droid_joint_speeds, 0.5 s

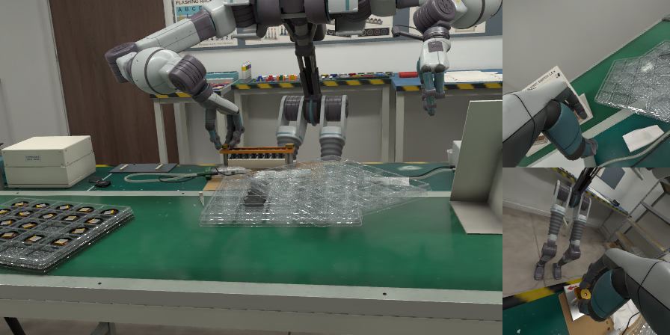R joints 89 46 -76 108 106 -86 -86, 535 -117 85, 0 0 -100, -81 59 0, 18, tips 22 39 152, 34 76 154, 9 77 154. L joints 64 95 -48 127 55 -54 57, 580 480 208, 1 0 -100, -98 -17 -1, 30, tips 22 -23 153, 22 -92 155, 9 -54 92. Torso joints 440. Base. Camera 1962 519 441, -90 -35 -27, -34 94 -6

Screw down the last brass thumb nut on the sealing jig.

[-0.15, 0.31, 0.09, 0.29, -0.30, 0.75, 1.10, 0.98, 0.002, 0.003, 0.001, 0.000, 0.000, 0.000, 0.000, -0.003, 0.000, 0.00, 0.00, 0.00, 0.00, 0.00, 0.00, 0.00, 0.75, 0.000, 0.000, 0.000, 0.000, 0.000, 0.000, 0.000, 0.000, 0.000, -0.001, 0.000, 0.000, 0.000]
